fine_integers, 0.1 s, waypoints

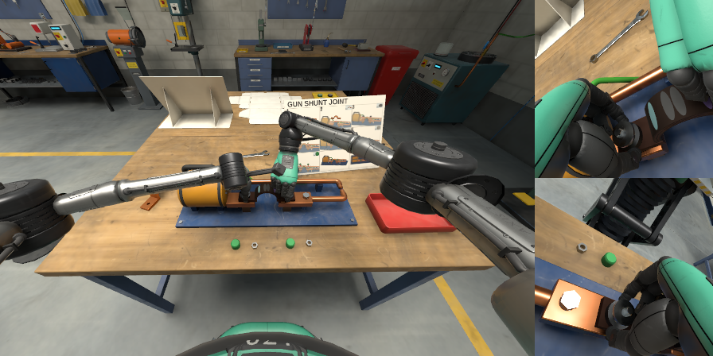R 479 -67 78, 0 0 -100, -98 19 0, 18, tips 15 24 125, 15 69 125, 7 43 73, -10 40 65, -21 39 59. L 478 73 78, 0 0 -100, -99 -17 0, 17, tips 15 -24 124, 15 -69 125, 6 -43 72, -10 -40 64, -22 -39 57. Base. Head 0 42. Camera 103 0 520, 71 0 -70, 0 -100 0
47871,-6706,7845,20027,-24189,-9,1753,1504,2362,12453,1549,6887,12538,660,4343,7284,-973,4043,6493,-2119,3931,5873,47777,7309,7795,24030,-20236,10,1674,1522,-2442,12384,1547,-6899,12493,626,-4333,7193,-975,-4027,6381,-2164,-3936,5740,0,0,0,10,7338

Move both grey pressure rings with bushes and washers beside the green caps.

47911,-6693,9503,20024,-24188,-9,137,1596,3217,12256,1569,6051,12311,661,4347,6872,-969,4086,6049,-2130,4035,5489,47807,7258,8917,23941,-20351,37,201,1630,-3462,12191,1664,-5877,12308,625,-4331,6906,-973,-4024,5952,-2066,-4035,5471,41,-61,5,0,7289
